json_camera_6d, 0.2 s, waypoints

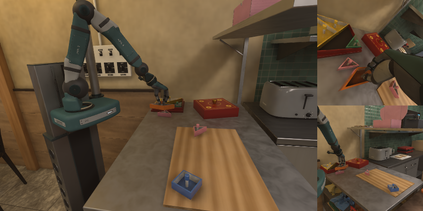R 18 -23 1009, 4 94 34, 94 -15 30, 6, tips 15 35 125, 22 58 125, 4 55 126. Base. Camera 431, -4 -95 -32
{"arm": {"position": [0.018, -0.023, 1.009], "rotation": [-0.329, -0.307, 0.893, 0.943, -0.148, 0.297], "gripper": 0.006, "thumb": [0.015, 0.035, 0.125], "index": [0.022, 0.058, 0.125], "middle": [0.004, 0.055, 0.126]}, "base": [0.000, 0.000, 0.000]}

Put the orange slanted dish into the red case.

{"arm": {"position": [0.024, -0.044, 1.068], "rotation": [-0.426, -0.294, 0.855, 0.903, -0.185, 0.387], "gripper": 0.000, "thumb": [0.015, 0.046, 0.122], "index": [0.021, 0.051, 0.123], "middle": [0.004, 0.051, 0.124]}, "base": [0.000, 0.000, 0.000]}
